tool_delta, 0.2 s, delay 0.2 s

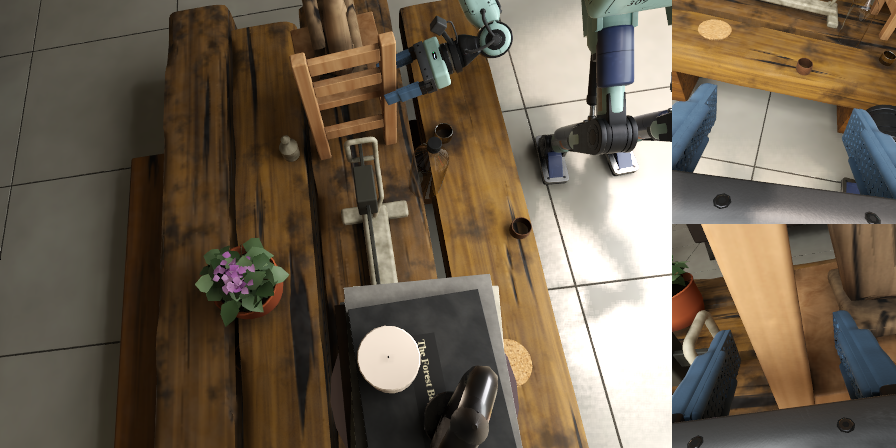R 5 864 643, -95 26 -17, -18 0 98, 70. L 693 796 366, -90 42 -14, -15 0 99, 94. Camera 1100, -11 93 35, 99 12 0

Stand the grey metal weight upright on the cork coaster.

R500500510500500500500 L500500500
